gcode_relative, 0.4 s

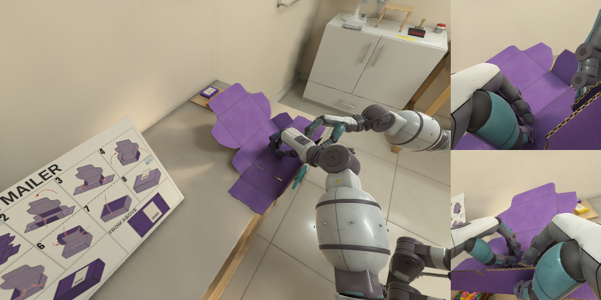R 623 -62 845, 18 82 -55, 97 -6 23, 17, tips 22 39 154, 30 77 155, 6 76 155. L 721 22 828, 43 -15 -89, -84 27 -46, 3, tips 22 -47 153, 30 -70 155, 6 -71 154. Base. Camera 581 588 1416, 38 -56 -74, -82 -58 2

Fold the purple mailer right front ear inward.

T1 G91 G1 X-7.3 Y-61.5 Z2.2 A-5.7 B0.2 C-1.0 S10.6
T1 M100 (thumb) -0.2 0.0 -0.1
T1 M100 (index) 0.0 -1.0 -0.4
T2 G91 G1 X0.0 Y0.0 Z0.0 A0.0 B0.0 C0.0 S19.9
